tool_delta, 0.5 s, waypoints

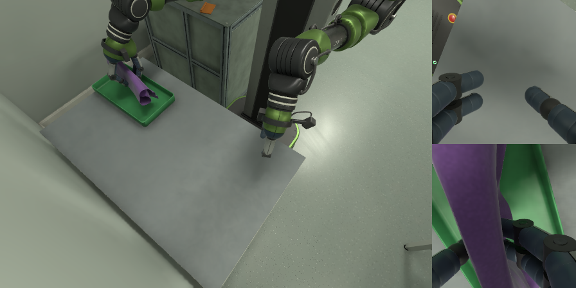R -269 540 548, 0 100 0, 81 0 59, 8, tips 0 -26 144, 12 -1 145, -12 0 146. L 138 533 302, 0 100 0, -24 0 -97, 38, tips 0 28 146, 12 -27 147, -12 -27 146. Base. Camera 619, 0 87 49, 100 0 0

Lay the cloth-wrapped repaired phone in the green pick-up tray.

R499525549500500500492t500520493i500484491m500483491 L500500500500500500501t500500500i500500500m500500500
